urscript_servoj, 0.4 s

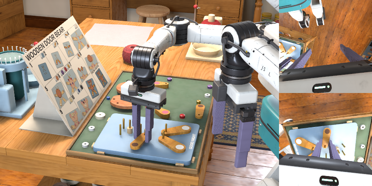R joints 87 38 -84 97 -92 93 10, 478 -166 845, 0 1 -100, 75 -66 0, 27. L joints 115 46 -83 115 117 -104 73, 357 178 1020, 0 0 -100, 0 100 0, 128. Torso joints 273. Camera 750 1000 1601, -19 -87 -45, -98 21 1
servoj([1.5124, 0.6559, -1.4736, 1.6948, -1.6097, 1.6309, 0.1808]) # right
rq_move(200) # right
servoj([2.0055, 0.8010, -1.4540, 2.0048, 2.0389, -1.8189, 1.2824]) # left
rq_move(0) # left
set_torso([0.273])

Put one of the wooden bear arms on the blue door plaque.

servoj([1.4973, 0.6578, -1.4808, 1.6972, -1.6246, 1.6149, 0.1809]) # right
rq_move(171) # right
